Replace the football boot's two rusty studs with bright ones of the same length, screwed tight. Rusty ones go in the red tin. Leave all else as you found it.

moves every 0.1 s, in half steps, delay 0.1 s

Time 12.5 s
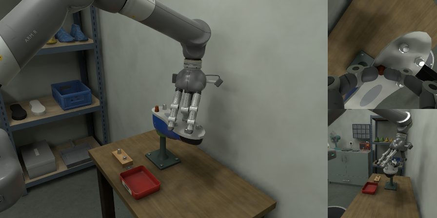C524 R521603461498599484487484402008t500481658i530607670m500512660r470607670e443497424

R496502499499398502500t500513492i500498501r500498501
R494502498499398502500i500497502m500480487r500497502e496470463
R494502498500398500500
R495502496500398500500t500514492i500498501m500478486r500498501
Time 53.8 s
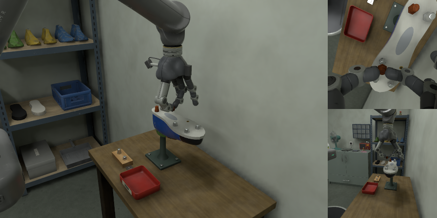C524 R505590454503600498564500577008t500483659i530596676m500515661r470598676e434479403

R399514453497560495500
R403528454496562493500
R409542455496564493500
R424556462498564491500
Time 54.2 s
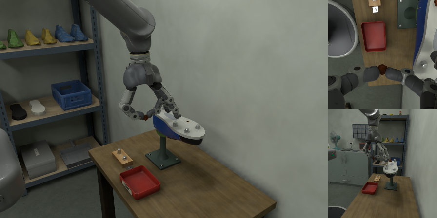C524 R481595443507600494594495533008t500483659i530596676m500515661r470598676e414469395

R440568468500562492500
R463582477501564490500
R483594487501566490500
R507596498501562490500
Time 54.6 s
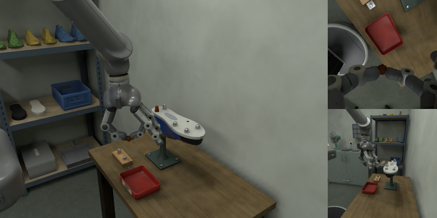C524 R472613437511599490598487485008t500483659i530596676m500515661r470598676e415471401

R526588505503556488500
R537578510503538490500
R542568514500516494500
R539556515499504496500
